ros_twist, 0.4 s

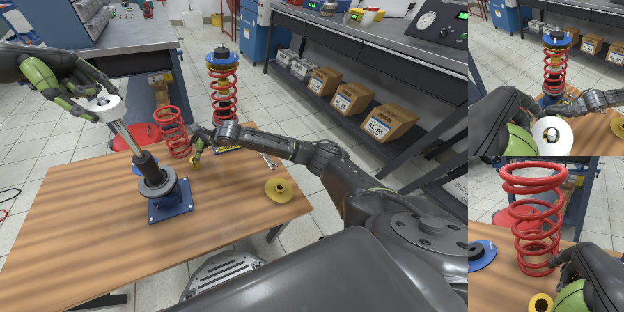R 552 -13 717, 0 57 -82, 100 0 0, 60, tips 15 -4 125, 15 98 126, 6 44 74, -10 40 66, -22 39 59. L 434 117 1032, -30 -50 -81, -86 50 0, 35, tips 15 -12 125, 15 -79 125, 6 -45 63, -10 -43 56, -22 -41 51. Base. Camera 94 -25 1205, 60 -22 -77, -34 -94 0

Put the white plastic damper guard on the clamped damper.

right_twist: {linear: {x: 0.000, y: 0.000, z: 0.000}, angular: {x: 0.00, y: 0.00, z: 0.00}}
right_gripper: {position: 0.060}
right_thumb: {thumb_x: 0.000, thumb_y: 0.000, thumb_z: 0.000}
right_index: {index_x: 0.000, index_y: 0.000, index_z: 0.000}
right_middle: {middle_x: 0.000, middle_y: 0.000, middle_z: 0.000}
right_ring: {ring_x: 0.000, ring_y: 0.000, ring_z: 0.000}
right_little: {little_x: 0.000, little_y: 0.000, little_z: 0.000}
left_twist: {linear: {x: -0.002, y: -0.001, z: -0.142}, angular: {x: 0.00, y: 0.00, z: 0.00}}
left_gripper: {position: 0.020}
left_thumb: {thumb_x: 0.000, thumb_y: 0.000, thumb_z: 0.000}
left_index: {index_x: 0.000, index_y: 0.000, index_z: 0.000}
left_middle: {middle_x: 0.000, middle_y: 0.000, middle_z: 0.000}
left_ring: {ring_x: 0.000, ring_y: 0.000, ring_z: 0.000}
left_little: {little_x: 0.000, little_y: 0.000, little_z: 0.000}
cmd_vel: {linear: {x: 0.000, y: 0.000}, angular: {z: 0.000}}
